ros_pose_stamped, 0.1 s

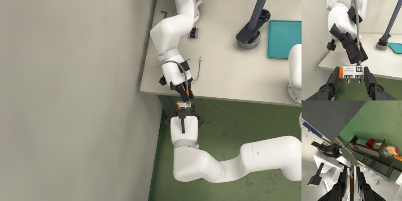R 438 17 196, 38 81 -44, -82 7 -57, 20. L 487 47 173, -71 -65 -27, -68 73 0, 54. Camera 700 358 1247, -13 -38 -92, -68 71 -19
right_pose: {position: {x: 0.4376, y: 0.0170, z: 0.1965}, orientation: {x: -0.673, y: 0.518, z: 0.115, w: 0.516}}
right_gripper: {position: 0.0197}
left_pose: {position: {x: 0.4867, y: 0.0469, z: 0.1734}, orientation: {x: 0.291, y: -0.743, z: 0.221, w: 0.561}}
left_gripper: {position: 0.0538}

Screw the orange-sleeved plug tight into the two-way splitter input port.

right_pose: {position: {x: 0.4378, y: 0.0156, z: 0.1967}, orientation: {x: -0.688, y: 0.505, z: 0.107, w: 0.509}}
right_gripper: {position: 0.0297}
left_pose: {position: {x: 0.4867, y: 0.0467, z: 0.1734}, orientation: {x: 0.291, y: -0.743, z: 0.221, w: 0.561}}
left_gripper: {position: 0.0447}
